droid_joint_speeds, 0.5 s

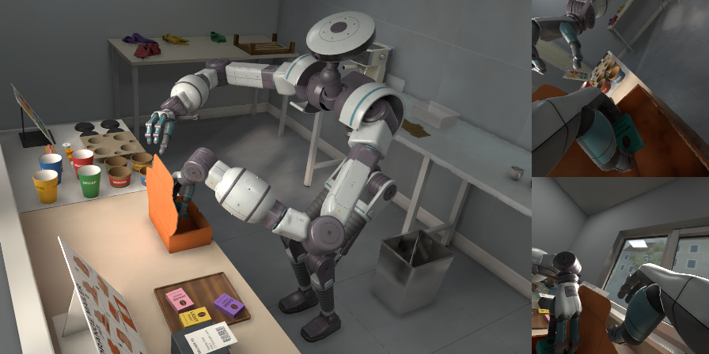R joints 95 69 -74 114 27 5 60, 749 -158 1026, 45 66 -61, 50 38 78, 60, tips 21 18 153, 30 98 154, 6 99 155. L joints 79 28 -44 99 70 -78 -47, 750 6 862, 26 -1 -97, 3 100 0, 73, tips 21 -10 153, 30 -104 155, 6 -103 154. Torso joints 386. Base. Camera 1297 1310 1784, -50 -72 -48, -85 52 11

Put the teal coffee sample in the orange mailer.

[0.00, 0.00, 0.00, 0.00, 0.00, 0.00, 0.00, 0.49, 0.000, 0.000, 0.000, 0.000, 0.000, 0.000, 0.000, 0.000, 0.000, -0.10, -0.04, -0.04, -0.18, -0.06, 0.16, -0.19, 0.51, 0.000, 0.000, 0.000, 0.000, 0.000, 0.000, 0.000, 0.000, 0.000, 0.000, 0.000, 0.000, 0.000]
